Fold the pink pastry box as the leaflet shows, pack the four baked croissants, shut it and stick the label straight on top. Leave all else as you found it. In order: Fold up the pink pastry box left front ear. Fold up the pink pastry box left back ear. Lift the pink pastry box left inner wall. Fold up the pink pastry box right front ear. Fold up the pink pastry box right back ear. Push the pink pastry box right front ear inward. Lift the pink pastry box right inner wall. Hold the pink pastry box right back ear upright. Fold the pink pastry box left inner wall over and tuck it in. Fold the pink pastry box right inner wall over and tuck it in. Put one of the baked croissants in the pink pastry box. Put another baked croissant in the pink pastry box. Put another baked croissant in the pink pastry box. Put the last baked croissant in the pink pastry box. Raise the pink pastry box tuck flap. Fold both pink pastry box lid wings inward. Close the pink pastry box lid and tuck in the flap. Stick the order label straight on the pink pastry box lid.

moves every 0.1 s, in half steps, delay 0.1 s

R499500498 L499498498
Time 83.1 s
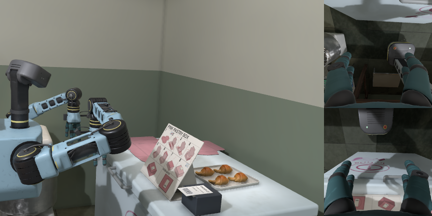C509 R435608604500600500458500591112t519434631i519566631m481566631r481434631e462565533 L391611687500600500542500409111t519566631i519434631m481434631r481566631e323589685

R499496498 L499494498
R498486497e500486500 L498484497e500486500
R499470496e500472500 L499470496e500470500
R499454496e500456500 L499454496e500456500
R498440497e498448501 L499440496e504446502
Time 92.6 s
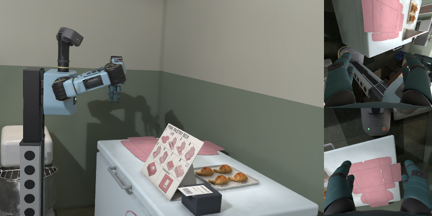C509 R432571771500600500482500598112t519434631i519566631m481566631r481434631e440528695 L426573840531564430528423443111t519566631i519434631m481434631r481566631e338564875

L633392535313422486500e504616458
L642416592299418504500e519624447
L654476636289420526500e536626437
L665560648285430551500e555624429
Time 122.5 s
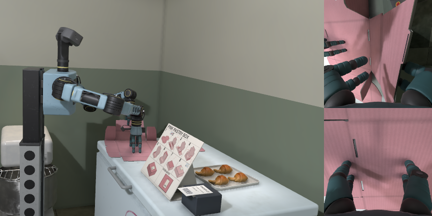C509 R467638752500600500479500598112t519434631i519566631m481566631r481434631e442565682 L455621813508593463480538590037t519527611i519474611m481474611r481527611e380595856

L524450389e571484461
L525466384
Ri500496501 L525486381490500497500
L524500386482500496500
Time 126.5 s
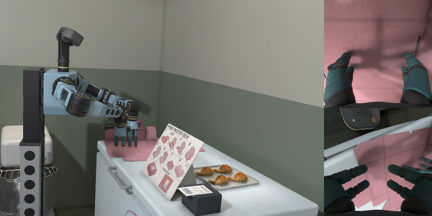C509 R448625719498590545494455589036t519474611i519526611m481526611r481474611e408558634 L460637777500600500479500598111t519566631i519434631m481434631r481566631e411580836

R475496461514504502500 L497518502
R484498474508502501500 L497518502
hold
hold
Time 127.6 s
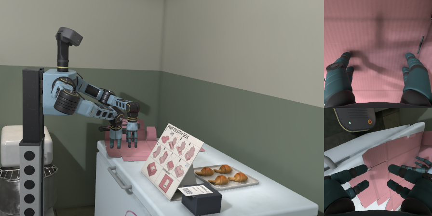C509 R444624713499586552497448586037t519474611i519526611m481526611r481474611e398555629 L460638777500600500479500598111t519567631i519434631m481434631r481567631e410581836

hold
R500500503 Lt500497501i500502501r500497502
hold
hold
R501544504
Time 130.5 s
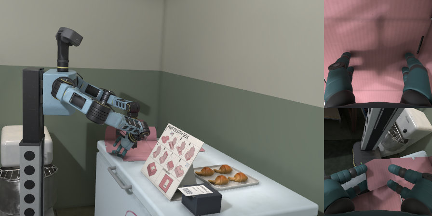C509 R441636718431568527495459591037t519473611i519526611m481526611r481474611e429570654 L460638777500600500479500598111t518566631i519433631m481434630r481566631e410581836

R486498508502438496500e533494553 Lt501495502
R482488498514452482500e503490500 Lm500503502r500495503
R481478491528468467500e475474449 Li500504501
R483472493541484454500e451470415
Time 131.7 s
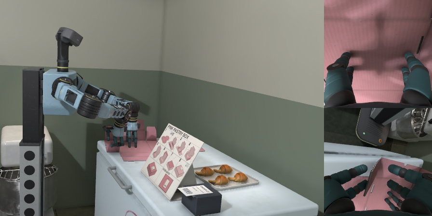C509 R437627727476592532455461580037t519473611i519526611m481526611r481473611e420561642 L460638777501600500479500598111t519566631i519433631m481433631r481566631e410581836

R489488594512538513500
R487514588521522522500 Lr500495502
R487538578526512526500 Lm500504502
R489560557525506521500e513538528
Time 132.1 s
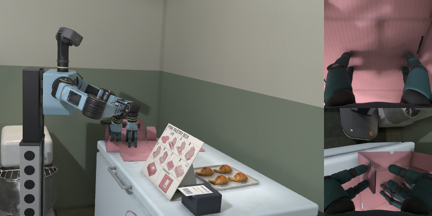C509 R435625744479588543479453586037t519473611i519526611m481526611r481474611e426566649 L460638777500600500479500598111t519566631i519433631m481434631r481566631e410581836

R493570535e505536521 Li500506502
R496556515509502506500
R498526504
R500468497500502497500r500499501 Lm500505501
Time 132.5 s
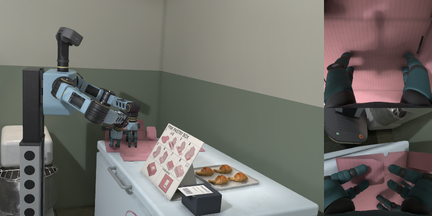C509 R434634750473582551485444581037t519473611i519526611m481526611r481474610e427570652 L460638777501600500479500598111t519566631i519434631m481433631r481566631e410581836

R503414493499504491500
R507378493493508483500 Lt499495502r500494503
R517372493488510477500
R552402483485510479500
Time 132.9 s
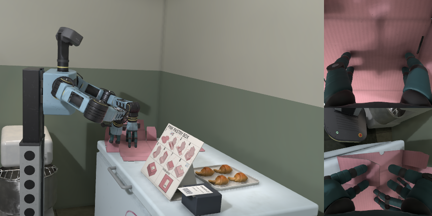C509 R434625749478583552485445582037t519473611i519526611m481526611r481473611e426566649 L460638777500600500479500598111t519566631i519434631m481434631r481566631e410581836

R589440470486506483500e510464503 Lt500495502m500504502
R618470459487502489500e511476509
R629486454489500491500e513480511
R634498453490500493500 Li500506503m500505502
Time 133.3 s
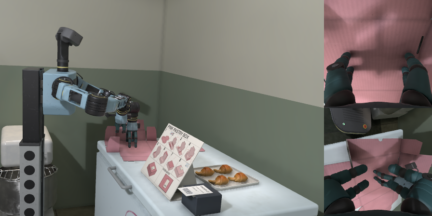C509 R446612745489588546483453587037t519473611i519526611m481526611r481473611e427560648 L460638777501600500479500598111t518566631i519434631m481434631r481566631e411581836

R634510453491500494500
R635520455492500496500
R635528455493500497500 Lr500494502
R633530456493500497500
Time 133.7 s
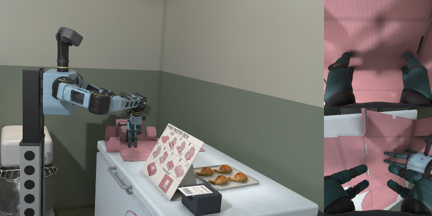C509 R468613737491591541481458589037t519473611i519526611m481526611r481473611e430559652 L460638777501600500479500598111t518566631i519434631m481434631r481566631e410581836

R633534456
R630540458499498496500e534512564 Lm500505502
R625548462506494491500
R601562477520484483500
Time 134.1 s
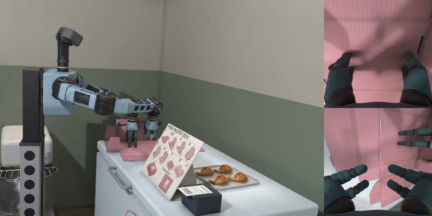C509 R490618730491592539480460589037t519473611i519526611m481526611r481473611e435561661 L460638777501600500479500598111t518566631i519434631m481434631r481566631e410581836

R572572490533476477500 Li500506502
R539558499529480479500
R517536500 Lr500494501
Li500506502
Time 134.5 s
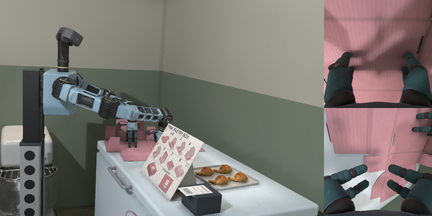C509 R504627727494586551467450580037t519473611i519526611m481526611r481473611e438567669 L460638777500600500479500598111t518566631i519434631m481434631r481566631e410581836

Lt501495502
hold
Lr500494502
Lt500495502
R501506502 Lr500494503
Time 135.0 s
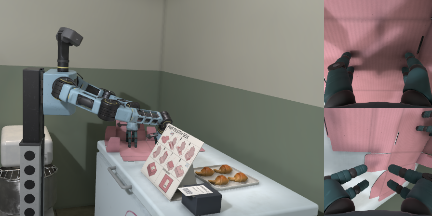C509 R504629727496585553465449578037t519473611i519526611m481526611r481473611e437569669 L460638777500600500479500598111t519566631i519434631m481434631r481566630e410581836

R501534502500500503500
R501562502497500507500
R500568503
R498554501
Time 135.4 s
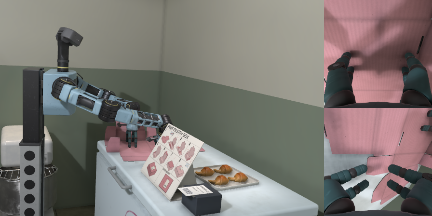C509 R505635727494585553466449579037t519473611i519526611m481526611r481473611e438571671 L460638777500600500479500598111t519566631i519434631m481434631r481566631e410581836

R498530501
R498514501
R497508512 Li500506501
R494506522 Lt500494502
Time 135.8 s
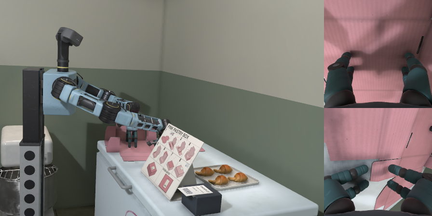C509 R505640727493585552466449579035t519475609i519526611m481526611r481473611e438573675 L460638777501600500479500598111t519566631i519434631m481434631r481566631e410581836

R495504523t500497502
R496504518503500498500 Li500506502
R497498510509502481500t500496503
R495492506515502462500e468502415
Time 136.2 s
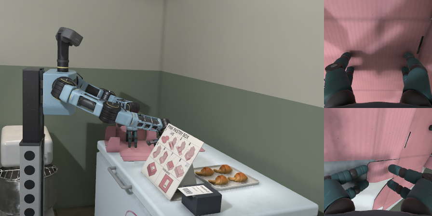C509 R504640729494585552466449579035t519475609i519526611m481526611r481473611e438573676 L460638777501600500479500598111t519566631i519434630m481434631r481566631e411581836

R493488507519504447500t500496503r500501499 Li500506503
R491488509521506440500t500496503 Lm500504502
R493490510521506440500t500496502
R494490509521508443500t500496502
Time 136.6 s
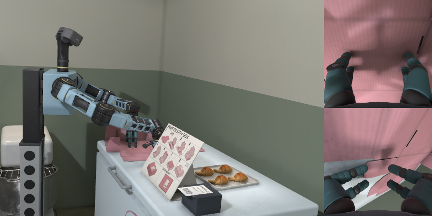C509 R504638730519579559454454576036t519474611i519526611m481526611r481473611e432574662 L460638777501600500479500598111t519566631i519434631m481434631r481566631e410581836

R497494512514516458500 Lm500505502r500495502
R500496514510526476500
R503500518505540489500 Lt500495502
R504500519503550498500t500498501
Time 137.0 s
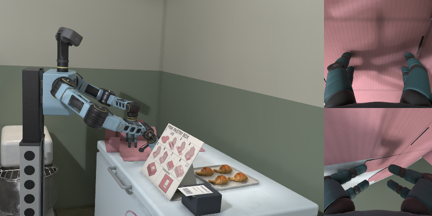C509 R504636730541569560453460579038t519472612i519526611m481526611r481474611e426574653 L460638777501600500479500598111t519566631i519434631m481434631r481566631e410581836

R506502523504558499500
R506502525504562499500t500499500
R509502526504564499500t500500499
R511500526507564503500t500501498 Lm500503501
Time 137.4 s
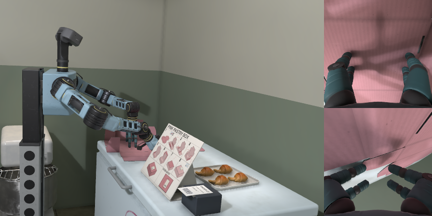C509 R506636731558569543479462590040t519471613i519526611m481526611r481474611e425575653 L459638777501600500479500598111t519567631i519435632m481436632r481567631e410581836

R517490520511552519500t500502497 Lt500493502i500504502
R521480512519536540500t500503497 Li500502501m500501500r500493502
R515472511522520558500 L500518500m500499500
R506470515521508566500t500504496 Li500501500m500498499
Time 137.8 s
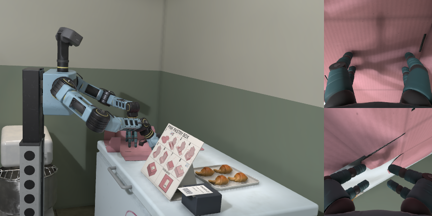C509 R509635732559575530508457590039t519471613i519526611m481526611r481474611e427580658 L459638778501600499478501598111t519566631i519437632m481438632r481566631e410581837

R495474531513494567500t500504496 Li500500501m500497499
R485476545505480563500t500504496 Li500499500
R475472562500464552500t500503496 Lt499495502m500496499
R469468574496450540500 Li500498499m500496499
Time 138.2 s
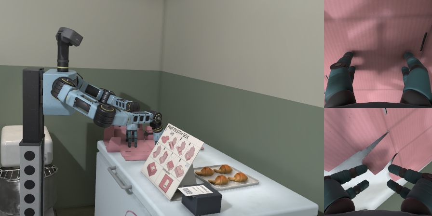C509 R509631733528589536520458588036t519474610i519526611m481526611r481474611e433575665 L459638777500600499478501598111t519565631i519437633m481437632r481566631e410581837

R464466587497442524500 Li500497499m500496499
R462472598501442512500t500498501 Lt498496502m500497499r500494503
R464486607510452500500t500498502e514496561 Li500496499m500498499
R464508612517466493500t500497503 Li500495498
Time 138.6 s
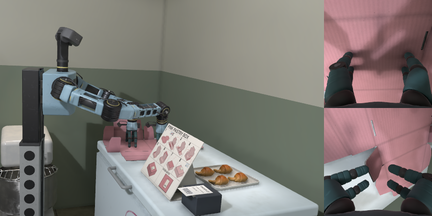C509 R503622747501592540493460591034t518476608i519526611m481526611r481474611e440570682 L459638777500600499478501598111t519565631i519437632m481433631r481566631e410581836

R475536602528480487500t500497503
R480540578535490487500t500497502 Li500495498r500495502
R486558552532496489500 Lt499498501i500496498m500501500r500496501
R492568533523498494500t500498501 Lt499498500m500502500
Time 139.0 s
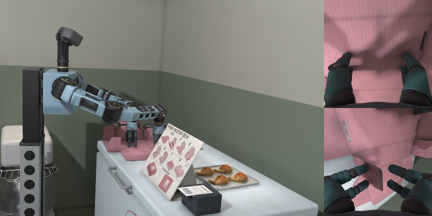C509 R499629762502584554482447583037t518474611i519526611m481527611r481474611e439577685 L459638778500600501478499598111t519564632i519435632m481432630r481564632e410581836

R496556515512500496500 Lt499499500i500496498r500497501
R501536504t500497503 Lm500503501r500497501
R505476497501500502500
R503418493496496505500t500498501 Li500496499r500497501
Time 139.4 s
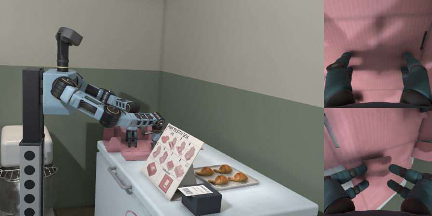C509 R499635764503581558481443580038t518473611i519527611m481527611r481474611e437580686 L459638778500600501478499598111t519565631i519434631m481432630r481565632e411581835

R500380493488492511500e525436504 Lt499499501m500503502r500497501
R493372490483490517500t501500500e529426516 Lm500503502
R466398470484490519500t500501499e517442483 Lt499499500
R435432448488494518500e497474438 Lm500504502
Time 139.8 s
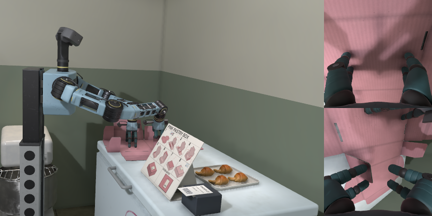C509 R497616762495585552481448583038t519473612i519527611m481527611r481474611e441570685 L459638777500600500478500598111t519566631i519433631m481433631r481566631e410581836

R410462426494496516500
R399478417499498516500 Li500498499r500497501
R394484414499498516500
R393486417500498517500 Li500499499m500504501
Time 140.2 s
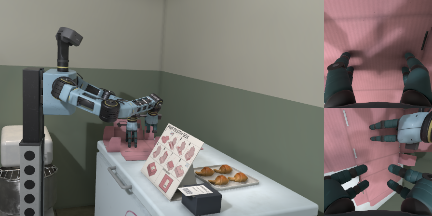C509 R484610752489586550484448584037t518473611i519527611m481527611r481474611e438570672 L459638777500600500478500598111t519566631i519432631m481433631r481566631e410581836

R388488426500500517500 Li500499500
R381492437502500520500e444492408 Lm500504501
R375494459502500523500 Li500500501
R369498478503500525500 Lr500496502
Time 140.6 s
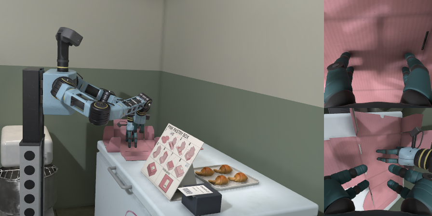C509 R466608740482584551489446584037t518473611i519527611m481527611r481474611e429571655 L459638777500600500478500598111t519566631i519432631m481434631r481567631e410581836

R366500498504500526500 Lt498498502i500501500m500504502
R364502506505500528500
R363504512505500528500 Lr500495502
R363504512505502528500 Lt499498501i500501500
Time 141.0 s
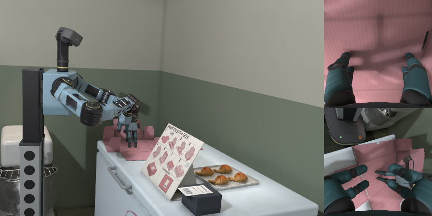C509 R444608739471579554496443582037t518473611i519527611m481527611r481474611e421570646 L459638777500600500478500598111t518567631i519433631m481434631r481567631e410581836

R363504512505502528500
R371502512507502527500 Lt499497501i500501500
R407502510
R447500506 Li500502501
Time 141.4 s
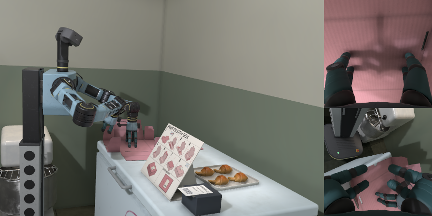C509 R420609741461572557506440580037t518473611i519527611m481527611r481474611e414570640 L459638777500600500478500598111t518567631i519433630m481434631r481567631e411581836

Lr500494502
hold
R501500502500500503500 Lt499497500
hold
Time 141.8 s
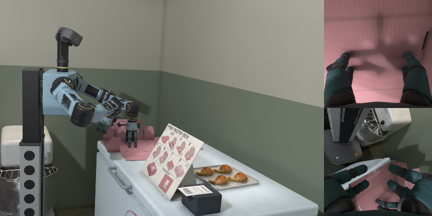C509 R418608742459571557508440580037t518473611i519527611m481527611r481474611e413570639 L459638777500600500478500598111t518566631i519433630m481434631r481566631e410581836

Li500503501
R503518500500498497500 Lt500497501
R503550498503494490500 Lm500505501
R504580495504492485500e489514498
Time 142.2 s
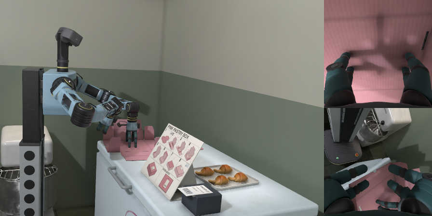C509 R418610742459571557507440580037t518473611i519527611m481527611r481474611e413571639 L459638777501600500478500598111t518566630i519433630m481434631r481566631e410581836

R503596493505490479500e489512498 Li500504502
R515578497504490482500e495514503
R533538506501494487500
R551496513 Lt499496502m500504502
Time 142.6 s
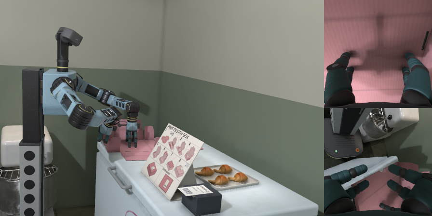C509 R419623741463573557497437578037t518473611i519527611m481527611r481474611e411573639 L459638777501600500479500598111t519566630i519433631m481434630r481567631e410581836

R562470517 Li500505502r500493502
R568462520
R575464522
R579474524 Lm500505503r500494503
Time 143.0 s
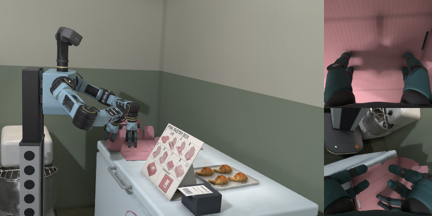C509 R429619743464574557496438579037t518473611i519527611m481527611r481474610e415574643 L459638777501600500478500598111t518566631i519433631m481434631r481566631e410581836

R583484527r500499501
R583498527 Li500506503
R583510527 Lm500505502
R581522523
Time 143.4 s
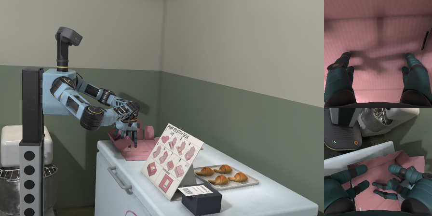C509 R441616747464575556496438579037t518473611i519527611m481527611r481475610e422576649 L459638777501600500478500598111t518566631i519433631m481434632r481566631e410581836

R577534521 Li500506502
R562534517r500498502e525508539 Lr500493502
R538524512e515506524 Lm500505501
R516488506498500494500r500497502e511488505 Lt500496502i500507502
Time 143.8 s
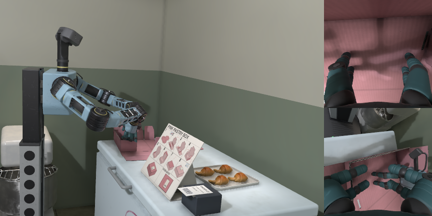C509 R454621750464574556495438579037t518473611i519527611m481527611r481474611e428578658 L459638777501600500478500598111t518566631i519433631m481434631r481566631e410581836

R500436497493498483500
R510414476488496477500
R532424442486496473500r500499500
R557456412487496475500r500500499
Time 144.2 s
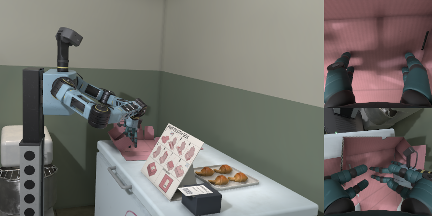C509 R456611746472581552488444582037t518473611i519527611m481527611r481472612e429573655 L459638777500600500478500598111t519566631i519434631m481434631r481566631e410581836

R573482393486498478500r500501499
R580496386488498479500r500501499
R583504386488498479500
R579518387492494481500
